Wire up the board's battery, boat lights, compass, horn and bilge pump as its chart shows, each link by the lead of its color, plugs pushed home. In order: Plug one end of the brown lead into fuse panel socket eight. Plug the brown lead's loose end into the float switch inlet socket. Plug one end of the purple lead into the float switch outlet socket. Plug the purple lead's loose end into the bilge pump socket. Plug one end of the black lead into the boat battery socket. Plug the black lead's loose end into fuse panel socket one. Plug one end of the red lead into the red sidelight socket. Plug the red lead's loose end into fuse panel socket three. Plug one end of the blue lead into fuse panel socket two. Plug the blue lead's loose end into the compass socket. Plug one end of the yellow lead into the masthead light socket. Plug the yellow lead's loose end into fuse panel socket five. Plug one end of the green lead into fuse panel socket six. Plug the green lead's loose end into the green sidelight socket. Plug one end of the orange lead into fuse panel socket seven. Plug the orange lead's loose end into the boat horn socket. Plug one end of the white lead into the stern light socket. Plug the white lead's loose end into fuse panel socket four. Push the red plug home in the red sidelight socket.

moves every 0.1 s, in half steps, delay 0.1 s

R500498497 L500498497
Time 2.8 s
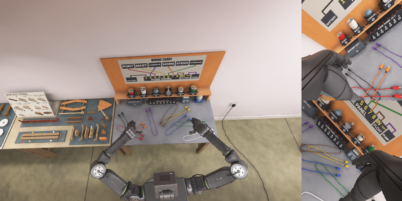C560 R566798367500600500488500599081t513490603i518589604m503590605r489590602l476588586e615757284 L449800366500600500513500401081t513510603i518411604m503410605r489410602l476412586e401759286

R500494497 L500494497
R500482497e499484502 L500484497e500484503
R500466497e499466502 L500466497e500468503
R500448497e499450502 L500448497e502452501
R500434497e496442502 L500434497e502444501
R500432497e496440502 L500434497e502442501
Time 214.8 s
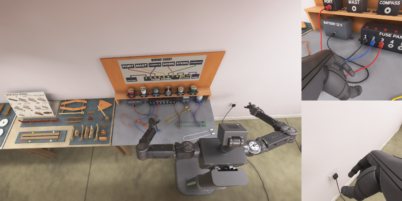C560 R715856436467581548591514539012t513522605i513557606m505536562r491533556l482533550e724782342 L491859405546582534569492428012t512478604i513443605m505464562r491466555l482467550e469779314

L518518381509568504500
L515528410506552502500
L509532438504534501500
L505526465503520500500
L503516482
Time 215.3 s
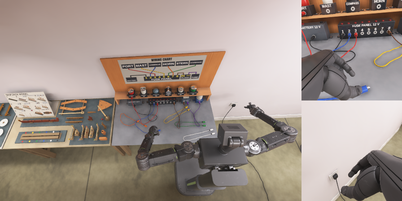C560 R715856436467581548591514539012t513522605i513557606m505536562r491533556l482533550e724782342 L494863384554582519534499406012t512478604i513443605m505464562r492466556l482467550e471777299

hold
hold
hold
hold
L502506504t501502500i500499500
L504516512
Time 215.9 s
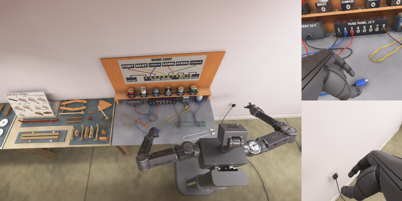C560 R715856436467581548591514539012t513522605i513557606m505536562r491533556l482533550e724782342 L494865382555582517530500404012t512478604i513443605m505464562r492466556l482467550e471779298

L508528523t500502500
L512538528
L510540524e493528544
L506538516e491510550
L503536510e489494564
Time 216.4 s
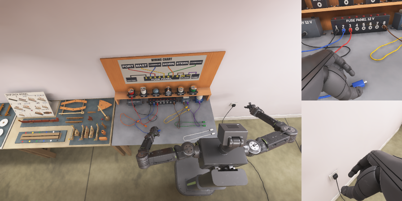C560 R715856436467581548591514539012t513522605i513557606m505536562r491533556l482533550e724782342 L496871386556581517529500404014t513480604i513442605m505464562r492466556l482467550e471784303

L501534506e493492559
L498532503e495494553
L497524500e498498538
hold
hold
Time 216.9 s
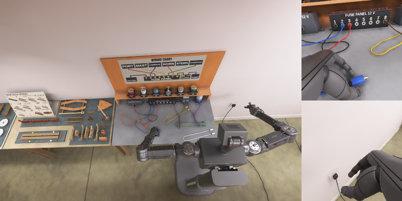C560 R715856436467581548591514539012t513522605i513557606m505536562r491533556l482533550e724782342 L496877387555582517529500404014t513480604i513442605m505464562r492466556l482467550e469783314

L500500497500498500500
hold
hold
hold
hold
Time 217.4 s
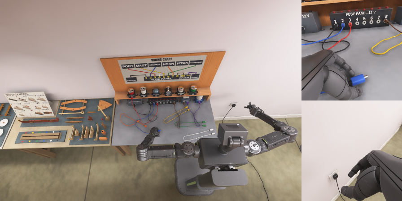C560 R715856436467581548591514539012t513522605i513557606m505536562r491533556l482533550e724782342 L496877387555582517530500405014t513479604i513442605m505464562r492466556l482467550e469783314

Lt500495500i500504500
hold
Li500504500
L500500500t499496500i500504500
Lt499496500i500504500
Lt499496500i500505500
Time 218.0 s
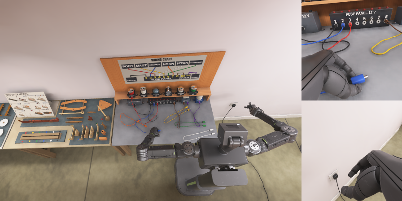C560 R715856436467581548591514539012t513522605i513557606m505536562r491533556l482533550e724782342 L496877387555582517530500405007t513474605i513447605m505464562r492466556l482467550e469783314

Lt499495500i500505500
Lt499499500i500501500
Lt500494498i501505498r500500499
Lt500490496i502510496m500500497r500500498l500500498
Lt500487496i502512496r500500497l501500498
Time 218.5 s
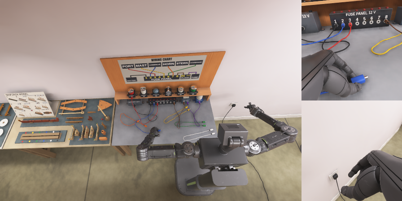C560 R715856436467581548591514539012t513522605i513557606m505536562r491533556l482533550e724782342 L496877387555582517530500405003t514473605i513449605m505464562r492466555l482467550e469783315

Lt500490497i501509497
Lt499494498i500505498m500500497r500500498l501499498
Lt499495499i500504499r500500498l500500498
Li501504499m500500497r500500498l500500498
Lr500499498l500500498
Lt500494498i501506498l500499499
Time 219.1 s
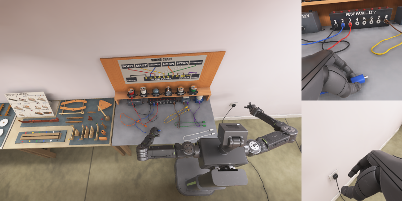C560 R715856436467581548591514539012t513522605i513557606m505536562r491533556l482533550e724782342 L496877387555582517530500405003t514472605i513449605m505463557r492467551l482467546e469783315

Lt499495498i500505498
Lr500499499
L497486498
L493462495i501505499
L490432500500498500500
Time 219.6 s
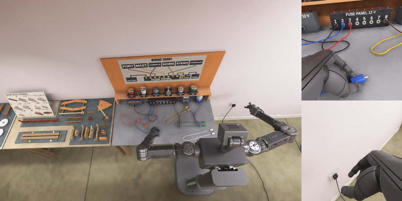C560 R715856436467581548591514539012t513522605i513557606m505536562r491533556l482533550e724782342 L496877387555582517530500405003t513472604i513449605m505463556r492465550l482466545e469783314

L490402510498494499500
L490386535494484498500
L492384570490472497500t502494499i501507498
L495388604486460495500t502493498i501509497m500499499r500500499l500500499
L498394624484452491500t502491498i501510497m500499498r500499498l500499498
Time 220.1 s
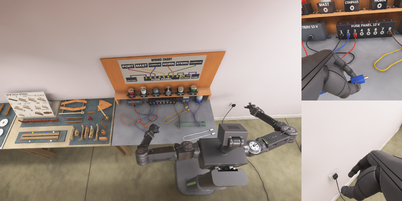C560 R715856436467581548591514539012t513522605i513557606m505536562r491533556l482533550e724782342 L494860391554582519537497407003t513472604i513449605m505463556r492465550l482466545e470774308

L501400630481446489500t501490497
L498404631480440486500t501489496i502511496m500500498
L497412633478434482500
L495422631479426478500
L497444625481420475500r500500499
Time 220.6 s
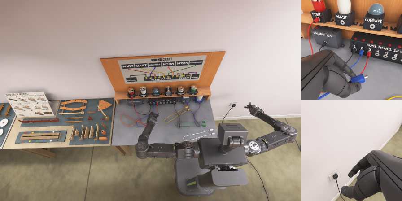C560 R715856436467581548591514539012t513522605i513557606m505536562r491533556l482533550e724782342 L494842417552581527567482428003t514472604i513450605m506463553r492464548l482465543e469776319

L496468613482416473500
L498496596485414470500
L498520579488412469500e538554603
L500534576491422471500
L500532583495438479500
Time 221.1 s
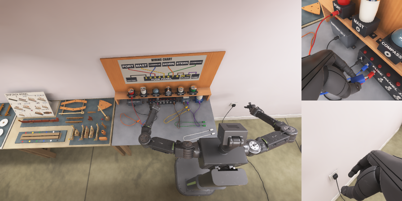C560 R715856437467581548591514539012t513522605i513557606m505536562r491533556l482533550e724782342 L493836439547576545588459476003t514472604i513450605m506463553r492464547l482465543e474790340

L500522586498460486500
L499512580499478494500
L501504562
hold
hold
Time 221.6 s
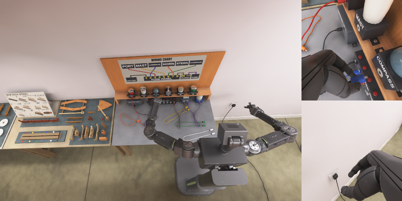C560 R715856437467581548591514539012t513522605i513557606m505536562r491533556l482533550e724782342 L493841454541573555586449503003t514472604i513450605m506463553r492464547l482465543e483797356

Lt500491498i501509497
Lt500495499i500505498
Lt500496499i500504499m500500501r500500501
Lm500500502r500500502l500501501
hold
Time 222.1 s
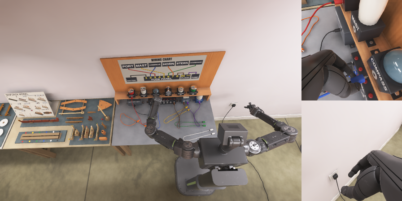C560 R715856436467581548591514539012t513522605i513557606m505536562r491533556l482533550e725782342 L493841457540573555586450503004t513472604i513449605m506463553r492464547l482465543e484797358

Lm500500502r500501502l501501502
hold
hold
hold
L500500507498502499500
L500500517496502499500
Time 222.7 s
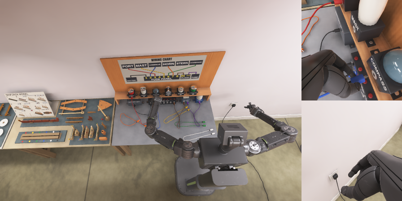C560 R715856436467581548591514539012t513522605i513557606m505536562r491533556l482533550e724782342 L493841457540573555587450503003t513472604i513449605m506463556r492465550l482466545e484797358

L502500521
L502500518
L500500514
L499498512
L500498507
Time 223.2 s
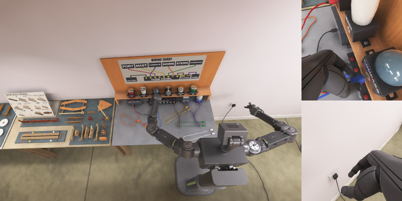C560 R715856437467581548591514539012t513522605i513557606m505536562r491533556l482533550e724782342 L493841460541574553586450503003t513472604i513449605m506463556r492465550l482466545e487797362

hold
Lt502495499i501507498
Lt502494498i501508497m500500499r499499499l500499499
Lt503492498i502509497
Lt503491498i502510497m500500498r500499498
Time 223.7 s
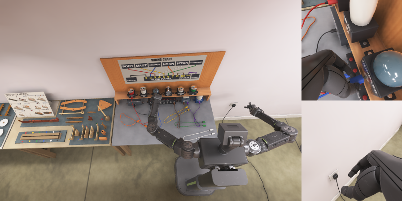C560 R715856436467581548591514539012t513522605i513557606m505536562r491533556l482533550e724782342 L493841461541574553586450503003t512472604i513449605m506463555r492465549l482466545e488798363

Lt503487496i502514495l500500499
L503496502t504478491i504523490r500500499
L507492505t505472486i506528485
L511490508r500500499
L512490511i506528484m500499499l500499499
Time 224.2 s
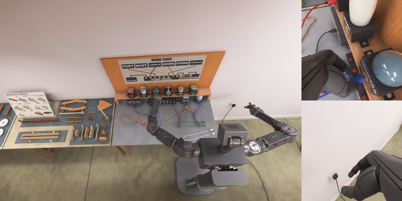C560 R715856436467581548591514539012t513522605i513557606m505536562r491533556l482533550e724782342 L493841461541574553586450504001t513470604i513450605m506463554r492464548l482466544e488798363

L511492512
L507496515t504474487
L501498516
L497502515
hold
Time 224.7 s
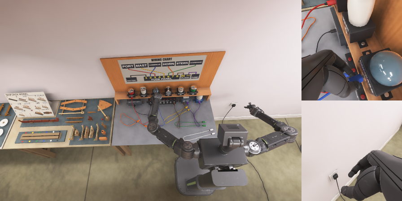C560 R715856436467581548591514539012t513522605i513557606m505536562r491533556l482533550e724782342 L493840462541574553587450504001t513469603i513449605m506462553r492464547l482465543e489797365

L502500514
L505498513
L509496511
hold
Lt507475488
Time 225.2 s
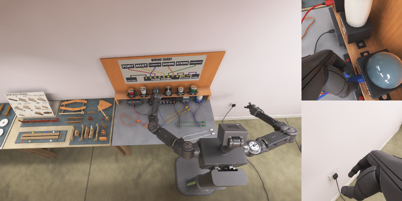C560 R715856436467581548591514539012t513522605i513557606m505536562r491533556l482533550e724782342 L493841464541574553587450504001t511469603i513448605m506462553r492464547l482465543e490797366

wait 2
L500498503t504487495i503516494
L496500499t500501500i500501500
Li500499500
L495500497t500501500i500499500
L491490489t501501500i500498500
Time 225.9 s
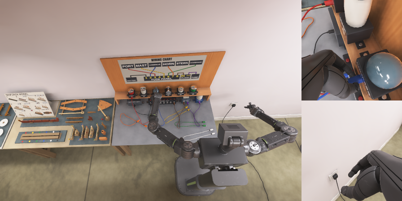C560 R716856436467581548591514539012t513522605i513557606m505536562r491533556l482533550e724782342 L493841464541574553586450503004t511471603i513447606m506462553r492464547l482465543e490798365

L485478477500502500500t501502500i500498500
L480464456502506501500t501504500i500496500
L481460433502512504500i500498500
L491468413506526512500t500504500m500501504r500501503l500500502e438474415
L503482402510540517500m500500505l500502504e435468398
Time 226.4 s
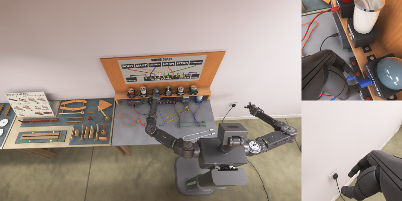C560 R715856436467581548591514539012t513522605i513557606m505536562r491533556l482533550e725782342 L490836457542574553587451500010t512475604i513443606m506462553r492464547l482465543e485796360

L514494404511548520500t501502501m500500505r500503504l501503504
L520502413509546519500m500500502r500501505l501502504
L518504429507540515500t501501501m499500502l500500502
L514504446506530512500l500500502
L510502465504520508500m500500502r500500502
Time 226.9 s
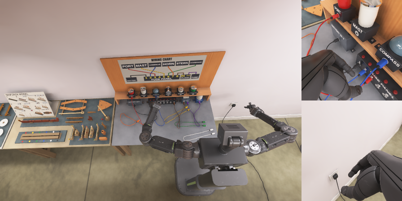C560 R715856436467581548591514539012t513522605i513557606m505536562r491533556l482533550e724782342 L492835441546576546589463472012t513478605i513443606m505462559r492466554l482467548e474790341

Lm500500502l500500501
Ll500500501
hold
Lm500500501
hold
L504498498500502500500t500502500i500498500
L521502498502506501500m500501501
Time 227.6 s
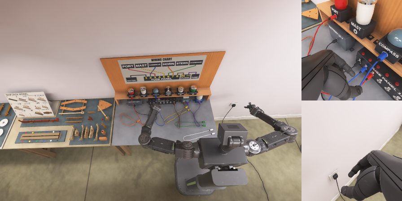C560 R715856436467581548591514539012t513522605i513557606m505536562r491533556l482533550e724782342 L493835437547577544588466466012t513478605i513443606m505463561r492466555l482467550e473788337

L547506499502512504500
L577514498504520508500
L603518499506528512500
L623524499508532513500
L636528498510536514500
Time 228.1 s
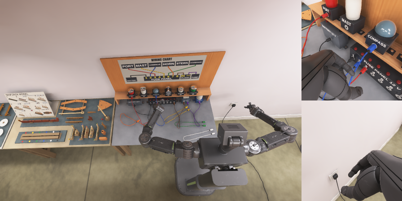C560 R715856436467581548591514539012t513522605i513557606m505536562r491533556l482533550e724782342 L503837437548578541585470458015t512480605i513441606m505463562r492466555l482467550e474790339

L643532498510538514500
L646536498510538514500e534546553
L646540498511538512500e540548555
L644544497514538512500e544548556
L642546497514538512500e551556553
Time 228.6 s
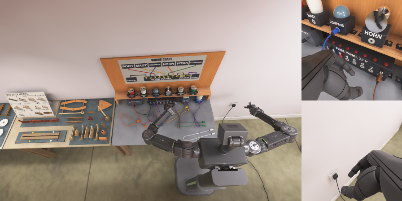C560 R715856436467581548591514539012t513522605i513557606m505536562r491533556l482533550e724782342 L531844437549580534575481436015t512480605i513441606m505464562r492466555l482467550e479799348

L642550497514536512500e556558552
L640552496513536509500
L637556496513536509500
L626554496514534508500
L607554497513528506500
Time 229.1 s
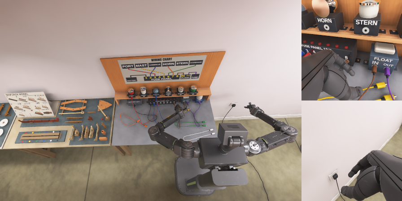C560 R715856436467581548591514539012t513522605i513557606m505536562r491533556l482533550e724781342 L559854437550582528557493418015t512480605i513441606m505464562r492466555l482467550e490810358

L578550497509520504500
L551544497506514502500e536528515
L527530497
hold
hold
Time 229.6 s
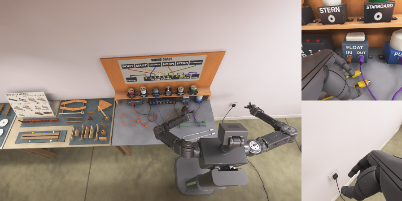C560 R716856436467581548591514539012t513522605i513557606m505536562r491533556l482533550e724782342 L574864436551582526545500411015t512480605i513441606m505464562r492466555l482467550e500818362

L500502497
hold
hold
hold
hold
L497498498
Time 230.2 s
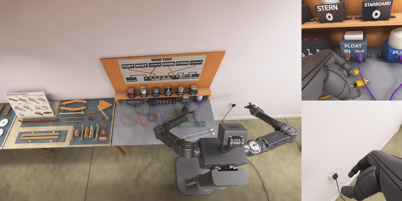C560 R716856436467581548591514539012t513522605i513557606m505536562r491533556l482533550e724782342 L575865436552582525545500410015t512480605i513441606m505464562r492466555l482467550e500818362

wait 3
L498506506
L501516513
L503528524
L504540530
L503550527
